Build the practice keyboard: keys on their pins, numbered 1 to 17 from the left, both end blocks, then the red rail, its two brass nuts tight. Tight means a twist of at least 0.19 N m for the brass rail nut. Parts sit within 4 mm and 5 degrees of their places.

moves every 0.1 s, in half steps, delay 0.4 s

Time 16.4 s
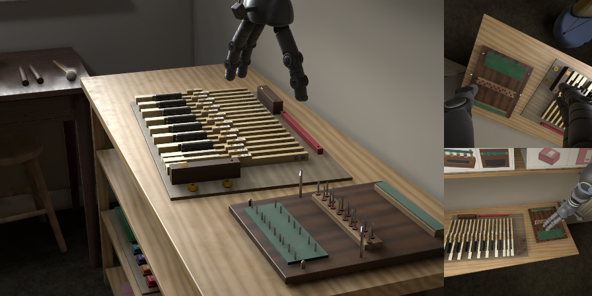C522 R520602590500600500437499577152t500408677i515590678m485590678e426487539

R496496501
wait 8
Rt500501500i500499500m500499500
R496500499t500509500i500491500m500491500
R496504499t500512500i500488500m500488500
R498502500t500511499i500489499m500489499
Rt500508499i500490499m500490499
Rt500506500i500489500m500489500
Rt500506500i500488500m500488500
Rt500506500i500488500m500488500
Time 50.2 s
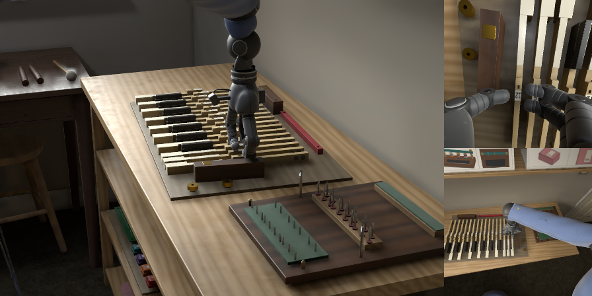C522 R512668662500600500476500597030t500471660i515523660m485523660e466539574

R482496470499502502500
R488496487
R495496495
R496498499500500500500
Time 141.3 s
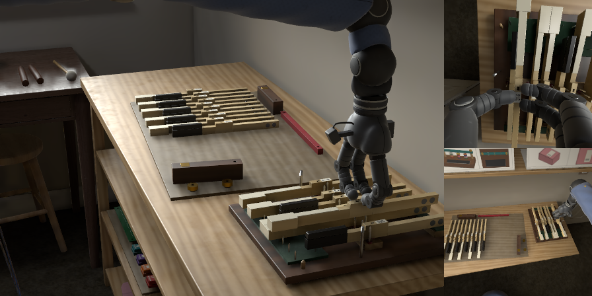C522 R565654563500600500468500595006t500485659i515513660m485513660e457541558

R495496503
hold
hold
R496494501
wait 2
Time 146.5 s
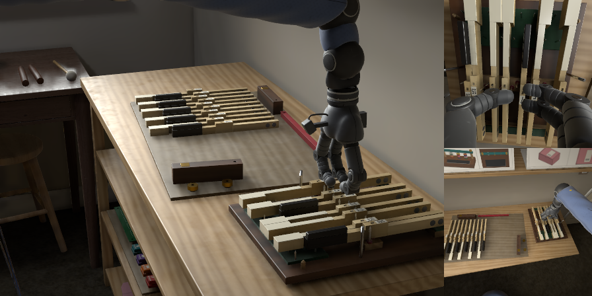C522 R556658594503600498469503595014t500481659i515517660m485517660e456540556

R446504626502502501500e525506539
R446504626502502501500e529506548
R445506624e530508554
R446506626502502501500e532508560
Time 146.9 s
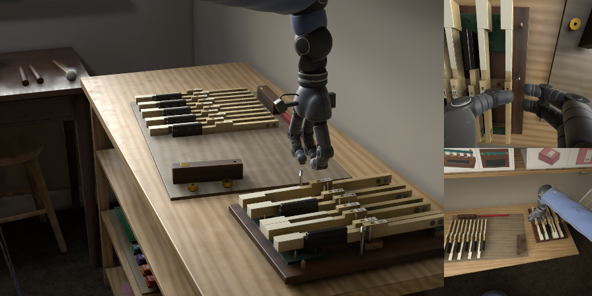C522 R546657618502600499471502596014t500481659i515517660m485517660e458539560

R446506626502504501500e533510566
R446504627e532508568
R447508623502502501500e531512573
R447506623e530514577
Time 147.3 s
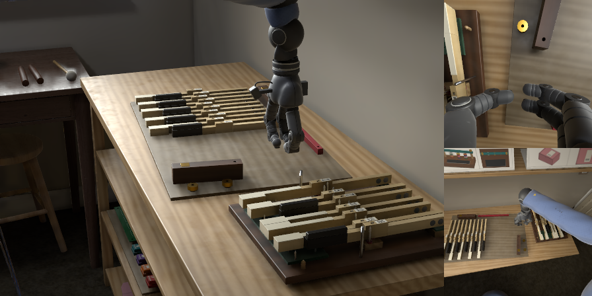C522 R532659649501600499473501596014t500481659i515517660m485517660e465539573

R447504623502502501500e529514581
R445506624e526512586
R445506624e523510591
R448506619e521514588
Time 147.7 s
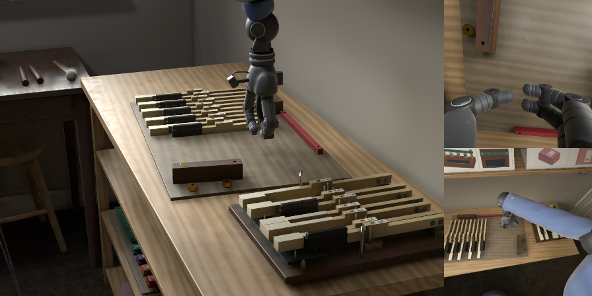C522 R522661673501600500475501597014t500481659i515517660m485517660e471539585

R456504602e516514578
R465504581e511512565
R476504558e507514544
R482506536e505514528
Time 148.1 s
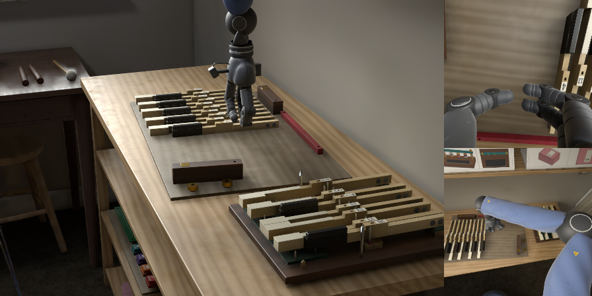C522 R511663701500600500476500597014t500481659i515517660m485517660e476540605

R490508517e503510512
R494508508
hold
hold
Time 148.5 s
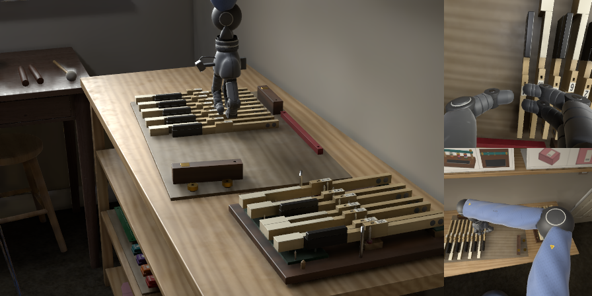C522 R503664719500600500476500597014t500481659i515517660m485517660e479542620

hold
hold
hold
R498498500
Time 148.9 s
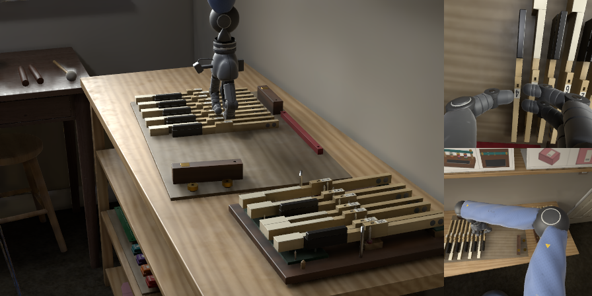C522 R502666722500600501476499597014t500481659i515517660m485517660e479543622

hold
hold
R498496500
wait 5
R498502500
R498506500
R496512501
R497516503
R499514502
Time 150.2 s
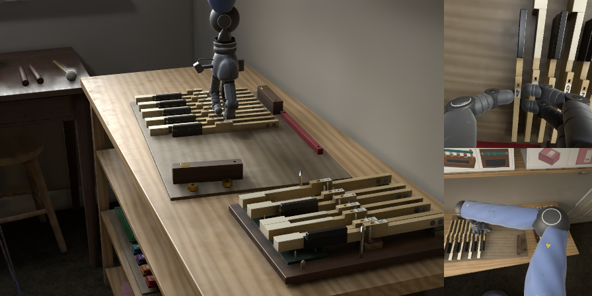C522 R502666721500600501476499597014t500481659i515517660m485517660e479543622

R498508500
hold
R498498500
Rt500504499i500496500m500495499
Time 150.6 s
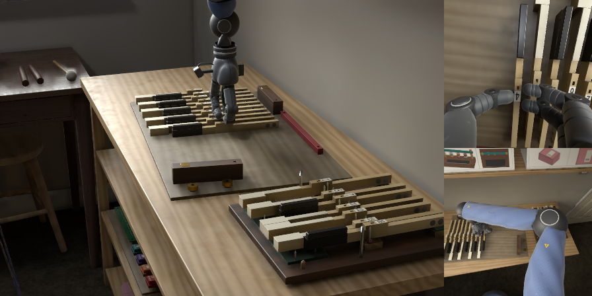C522 R502670722500600501476499597014t500481659i515517660m485517660e480545623

Rt500505499i500495500
Rt500505500i500495500m500495500
Rt500504500i500495500m500495500
Rt500500499i500499499m500499499
Rt500503497i500497498m500497498
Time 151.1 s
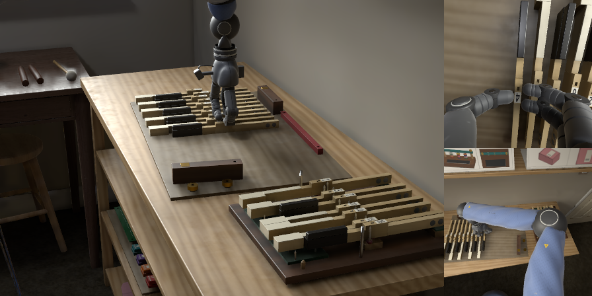C522 R502670722500600501476499597012t500482659i515517660m485517660e480546623

Rt500506495i500495496m500496496
Ri500495497m500495497
Rt500508496i500494497m500494497
hold
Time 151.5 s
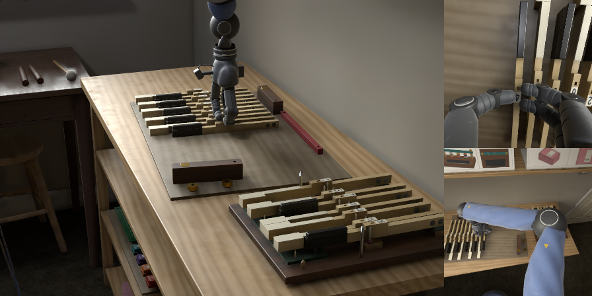C522 R502670722500600501476499597006t500485660i515513661m485513661e480546623

hold
R498486500
R497474497
R499466482
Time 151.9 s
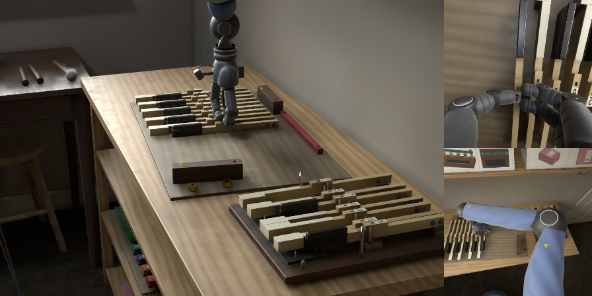C522 R502671722500600501476499597006t500485659i515513660m485513660e480546623

R502462460
R508468426e488482431
R514476395e482484407
R520480377e477488394
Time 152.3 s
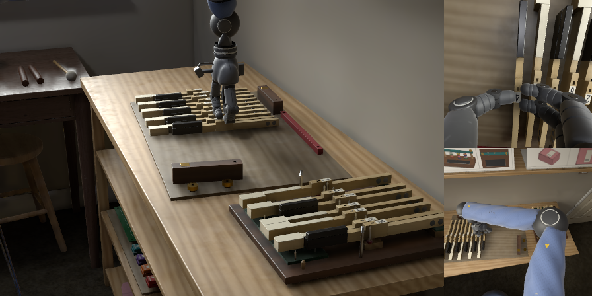C522 R502667721500600501476499597006t500485659i515513660m485513660e479544620

R525480372499498502500e473492393
R529480371498496500500e469496396
R534478374e464494400
R538478375498498500500e465496412
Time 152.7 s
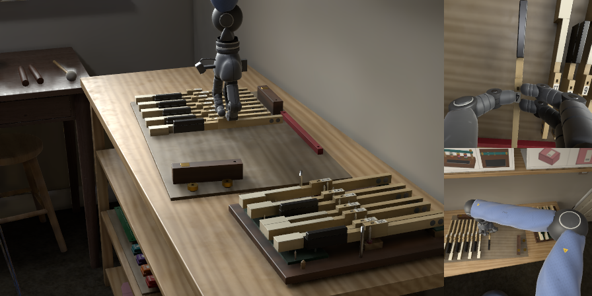C522 R505661702500600501476499597006t500485659i515513660m485513660e475540600

R542478376498496500500e465500420
R545478379498496500500e465498428
R549480378e465496435
R554478381500498500500e470498446
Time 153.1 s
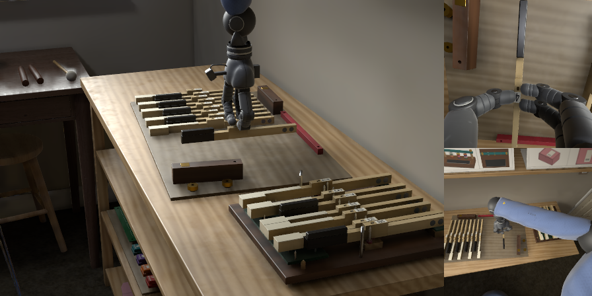C522 R511658677500600501474499597006t500485659i515513660m485513660e469538583

R559478384498496499500e474502455
R561478385498496499500e479502466
R564480388e486502479
R569484391498498499500e493502489
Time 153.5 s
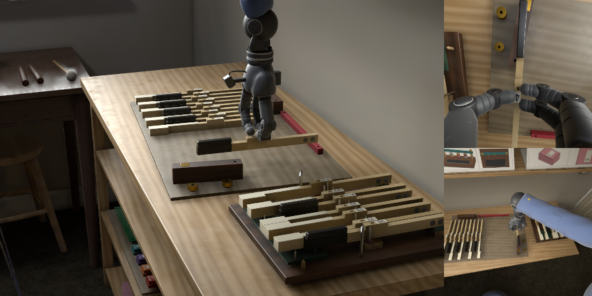C522 R522654649499600501472499596006t500485659i515513660m485513660e461537565

R569490398e502508500
R559498415e508510508
R547506434e512512513
R532510457e512510515
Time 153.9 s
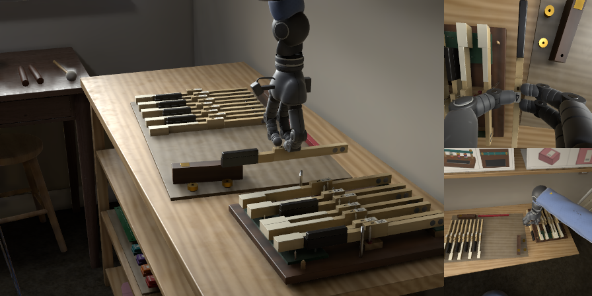C522 R536651623499600501469498595006t500485659i515513660m485513660e455537556

R518512475e512514513
R510508489e511514512
R503504497
hold
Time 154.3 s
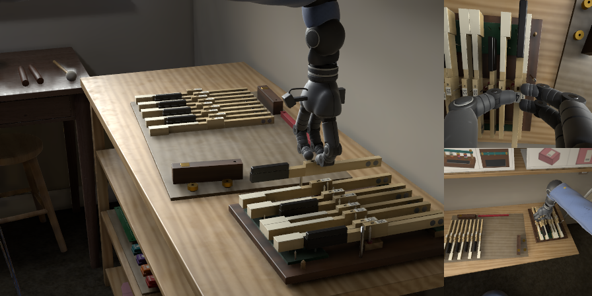C522 R550651603499600501468498595006t500485659i515513660m485513660e456538556

hold
hold
hold
hold
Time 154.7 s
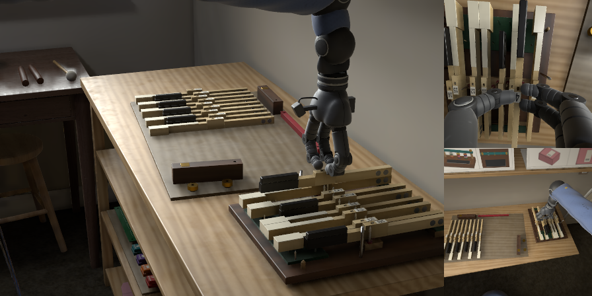C522 R553654599499600500469499595006t500485659i515513660m485513660e457539557

R497496503
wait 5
Rt500508494i500495498
hold
hold
R501496504
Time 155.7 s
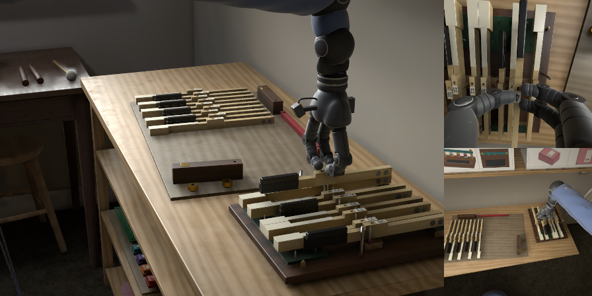C522 R553654599499600500469500595006t500485659i515513660m485513660e457539557

R505498505500500498500
R510500508497500495500
R517500508494500491500
R517498508494500493500
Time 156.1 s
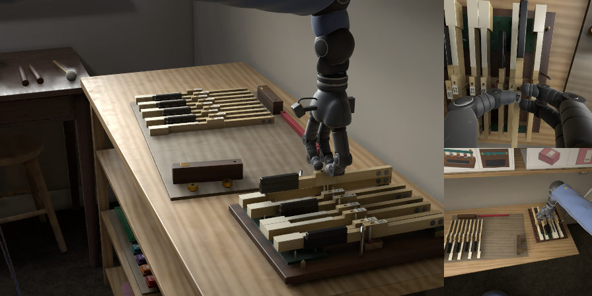C522 R554654600499600500469500595006t500485659i515513660m485513660e457539558

R514498507
R512498505
R505496505
R501496504
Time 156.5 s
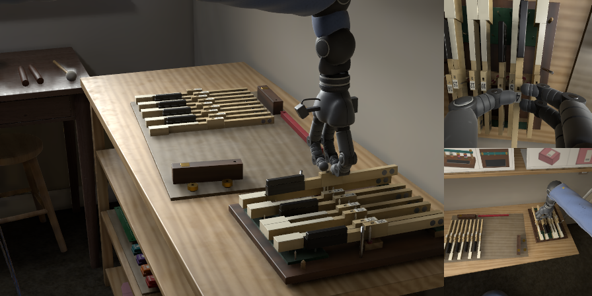C522 R557655601503600497469504595006t500485659i515513660m485513660e458539559

hold
R498496500
hold
R498498500
